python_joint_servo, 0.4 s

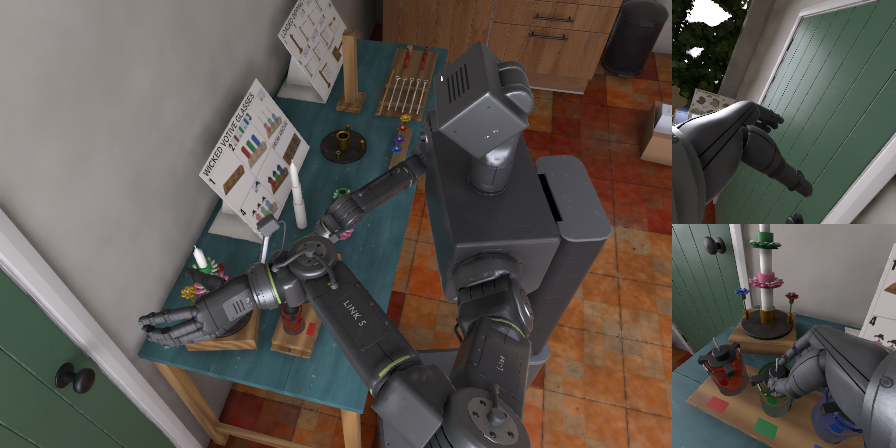R joints -10 39 -26 123 11 -47 74, 416 -137 926, 16 57 -81, 96 -28 0, 11, tips 13 22 104, 13 53 106, 6 38 52, -8 35 47, -18 35 43. L joints -29 124 53 130 38 -77 165, 540 234 1449, 91 -33 -26, -39 -90 -21, 81, tips 13 10 103, 18 -89 104, 3 -89 105, -11 -90 102, -24 -88 86. Torso joints 856. Base. Camera 298 611 2066, 2 -62 -78, -100 3 -5
right.servo_j([-0.172, 0.676, -0.451, 2.148, 0.188, -0.812, 1.294])
right.gripper.move(0.011)
right.move_thumb(0.013, 0.022, 0.104)
right.move_index(0.013, 0.053, 0.106)
right.move_middle(0.006, 0.038, 0.052)
right.move_ring(-0.008, 0.035, 0.047)
right.move_little(-0.018, 0.035, 0.043)
left.servo_j([-0.502, 2.163, 0.919, 2.264, 0.657, -1.339, 2.886])
left.gripper.move(0.081)
left.move_thumb(0.013, 0.010, 0.103)
left.move_index(0.018, -0.089, 0.104)
left.move_middle(0.003, -0.089, 0.105)
left.move_ring(-0.011, -0.090, 0.102)
left.move_little(-0.024, -0.088, 0.086)
torso.move(0.856)
base.move(0.000, 0.000, 0.000)

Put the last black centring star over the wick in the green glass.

right.servo_j([-0.169, 0.683, -0.451, 2.161, 0.190, -0.823, 1.301])
right.gripper.move(0.019)
right.move_thumb(0.013, 0.015, 0.104)
right.move_index(0.013, 0.062, 0.106)
right.move_middle(0.006, 0.037, 0.056)
right.move_ring(-0.008, 0.034, 0.050)
right.move_little(-0.018, 0.035, 0.045)
